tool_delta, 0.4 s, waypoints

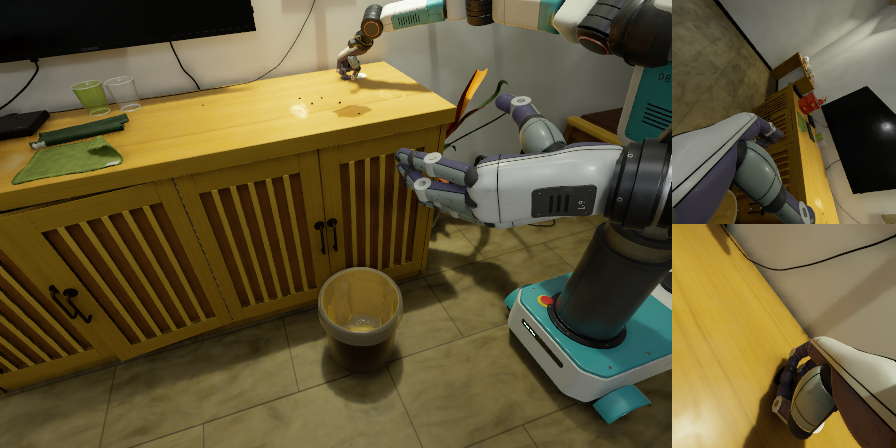R 21 400 1278, 0 100 1, -67 -1 75, 0, tips 18 39 103, 22 50 101, 7 31 73, -8 28 66, -16 31 57. L 109 156 318, -31 -2 95, 89 -34 29, 93, tips 15 10 122, 21 -103 119, 4 -105 123, -13 -106 119, -28 -102 98. Camera 1120, -4 64 77, 100 6 0

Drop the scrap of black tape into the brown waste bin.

R500501486500500500501t500505498i499496497m500501497r500501496l500501500 L500500500
